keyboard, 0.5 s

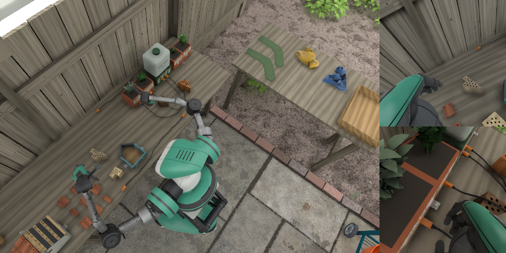R -214 1626 917, -39 91 -14, 54 35 77, 18, tips 17 24 107, 17 71 108, 7 43 73, -10 41 65, -21 39 59. L -435 1371 340, 15 97 17, 78 -1 -62, 96, tips 15 12 123, 21 -106 124, 4 -106 125, -13 -107 122, -28 -104 102. Base. Camera 1678, 7 91 42, 100 -8 0

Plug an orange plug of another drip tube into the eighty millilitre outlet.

R> d19 r75 s14 x1 index 0 -1 0 ring 0 -1 0
